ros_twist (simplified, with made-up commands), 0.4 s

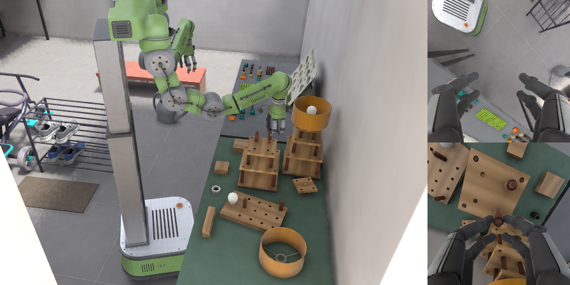R 580 -187 261, 0 0 -100, -3 100 0, 15, tips 18 -15 147, 18 15 147, -18 12 146, -18 -13 146. L 267 541 265, 0 0 -100, -37 93 0, 69, tips 18 43 147, 18 -43 147, -18 -43 146, -18 43 147. Base. Camera 48 -1525 1228, 15 79 -59, 98 -18 1

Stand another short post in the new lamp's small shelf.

right_twist: {linear: {x: 0.001, y: 0.001, z: -0.023}, angular: {x: 0.00, y: 0.00, z: 0.00}}
right_gripper: {position: 0.000}
right_thumb: {thumb_x: 0.000, thumb_y: 0.000, thumb_z: 0.000}
right_index: {index_x: 0.000, index_y: 0.000, index_z: 0.000}
right_middle: {middle_x: 0.000, middle_y: 0.000, middle_z: 0.000}
right_ring: {ring_x: 0.000, ring_y: 0.000, ring_z: 0.000}
left_twist: {linear: {x: 0.000, y: 0.000, z: 0.000}, angular: {x: 0.00, y: 0.00, z: 0.00}}
left_gripper: {position: 0.070}
left_thumb: {thumb_x: 0.000, thumb_y: 0.000, thumb_z: 0.000}
left_index: {index_x: 0.000, index_y: 0.000, index_z: 0.000}
left_middle: {middle_x: 0.000, middle_y: 0.000, middle_z: 0.000}
left_ring: {ring_x: 0.000, ring_y: 0.000, ring_z: 0.000}
cmd_vel: {linear: {x: 0.000, y: 0.000}, angular: {z: 0.000}}
